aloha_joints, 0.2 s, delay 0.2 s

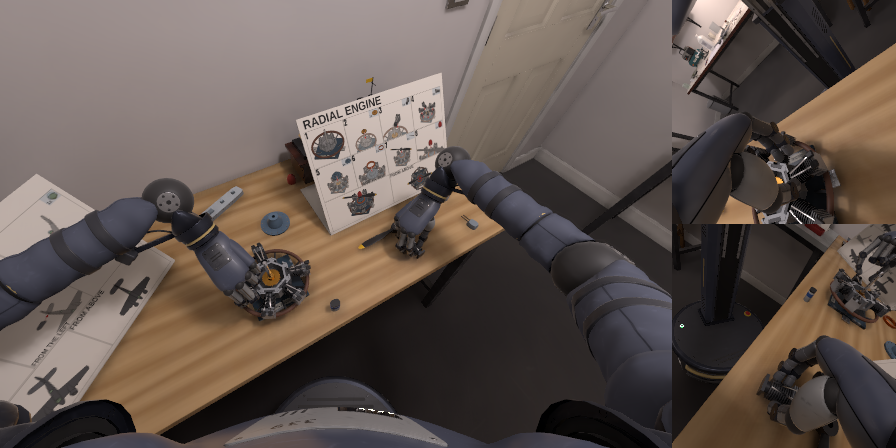R joints 51 31 -57 66 92 -99 -94, 484 -198 19, -15 -10 -98, -57 82 0, 22, tips 15 27 125, 24 64 125, 7 64 126, -10 40 66, -21 39 60. L joints 37 57 -52 115 100 -85 -94, 346 191 87, 11 -12 -99, 76 65 0, 29, tips 15 -25 124, 24 -68 125, 6 -69 126, -10 -41 66, -22 -39 60. Torso joints 744. Base. Head 0 54. Camera 123 0 625, 58 0 -81, 0 -100 0
[0.649, 0.992, -0.914, 2.016, 1.739, -1.483, -1.648, 0.30, 0.015, -0.025, 0.124, 0.024, -0.068, 0.125, 0.006, -0.069, 0.126, -0.010, -0.041, 0.066, -0.022, -0.039, 0.060, 0.882, 0.538, -0.995, 1.149, 1.598, -1.727, -1.633, 0.23, 0.015, 0.027, 0.125, 0.024, 0.064, 0.125, 0.007, 0.064, 0.126, -0.010, 0.040, 0.066, -0.021, 0.039, 0.060, 0.744, 0.000, 0.000, 0.000, 0.000, 0.950]

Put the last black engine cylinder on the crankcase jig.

[0.649, 0.992, -0.914, 2.016, 1.739, -1.483, -1.648, 0.30, 0.015, -0.025, 0.124, 0.024, -0.069, 0.125, 0.006, -0.068, 0.126, -0.010, -0.041, 0.065, -0.021, -0.039, 0.059, 0.885, 0.540, -0.993, 1.156, 1.601, -1.731, -1.626, 0.05, 0.020, 0.067, 0.106, 0.021, 0.044, 0.117, 0.005, 0.045, 0.116, -0.010, 0.040, 0.061, -0.020, 0.040, 0.056, 0.744, 0.000, 0.000, 0.000, 0.002, 0.951]
